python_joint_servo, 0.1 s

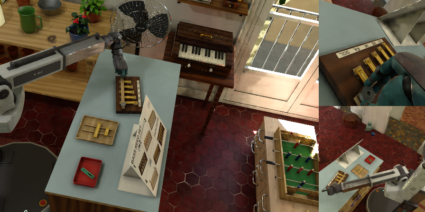R joints -39 84 247 -36 -96 108, 674 344 67, 0 0 -100, 36 -93 0, 19, tips 14 30 121, 24 66 123, 6 64 122, -8 28 64, -17 31 57. Torso joints 693. Base. Camera 529 -1178 1584, 17 63 -75, 98 -10 14
arm.servo_j([-0.675, 1.463, 0.247, -0.624, -1.668, 1.885])
arm.gripper.move(0.019)
arm.move_thumb(0.014, 0.030, 0.121)
arm.move_index(0.024, 0.066, 0.123)
arm.move_middle(0.006, 0.064, 0.122)
arm.move_ring(-0.008, 0.028, 0.064)
arm.move_little(-0.017, 0.031, 0.057)
torso.move(0.693)
base.move(0.000, 0.000, 0.000)

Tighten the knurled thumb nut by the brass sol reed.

arm.servo_j([-0.655, 1.470, 0.287, -0.535, -1.856, 2.158])
arm.gripper.move(0.004)
arm.move_thumb(0.023, 0.047, 0.115)
arm.move_index(0.022, 0.057, 0.121)
arm.move_middle(0.006, 0.057, 0.119)
arm.move_little(-0.016, 0.031, 0.058)
